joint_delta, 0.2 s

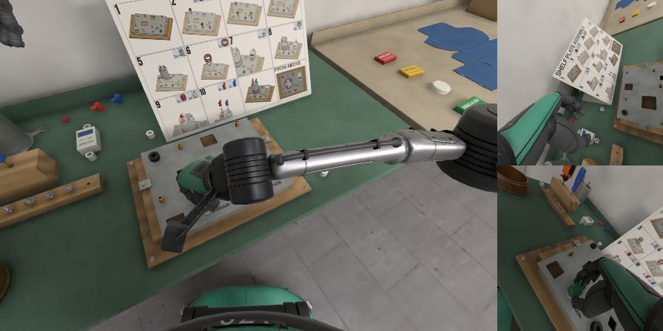R joints 79 29 -90 130 42 -72 56, 327 78 76, -1 -1 -100, 66 75 -1, 18, tips 14 30 124, 24 65 125, 6 61 125, -10 40 58, -21 40 53. L joints 97 84 -55 116 97 -86 13, 436 323 338, -2 2 -100, -94 34 3, 35, tips 15 -22 125, 24 -72 126, 7 -72 126, -10 -41 66, -21 -39 60. Torso joints 231. Base. Head -2 47. Camera 138 -4 471, 57 -2 -82, -4 -100 0

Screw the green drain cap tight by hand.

R472405500491407279765485t504518494i499493498m500493497r500501499l500500500 L501500501498501499499499t500500500i500500500m500500500l500500500 T499 B500500500
